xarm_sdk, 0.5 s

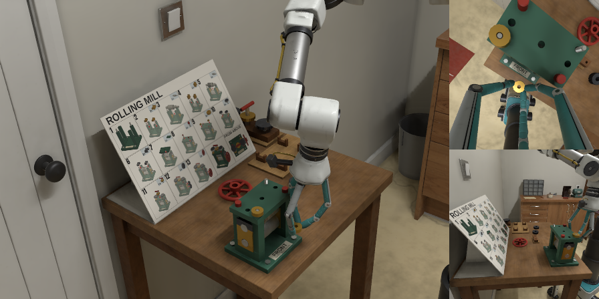R 395 47 96, 13 -6 -99, -33 -95 1, 16, tips 0 -31 201, 6 3 199, -7 2 200. Base. Camera 198 1083 972, 28 -79 -54, -95 -30 -6
arm.set_servo_cartesian([394.8, 47.1, 96.3, 179.1, -8.5, -18.8])
arm.set_gripper_position(80)
arm.move_thumb(0.0, -30.6, 200.9)
arm.move_index(5.8, 2.7, 199.3)
arm.move_middle(-6.8, 1.6, 199.6)
base.move(0.0, 0.0, 0.0)

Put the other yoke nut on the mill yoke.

arm.set_servo_cartesian([428.9, 25.6, 176.5, 181.0, -5.5, 41.5])
arm.set_gripper_position(8)
arm.move_thumb(0.0, -24.1, 200.3)
arm.move_index(2.4, -2.8, 197.4)
arm.move_middle(-4.4, -2.8, 198.1)
base.move(-0.1, 0.1, 0.0)
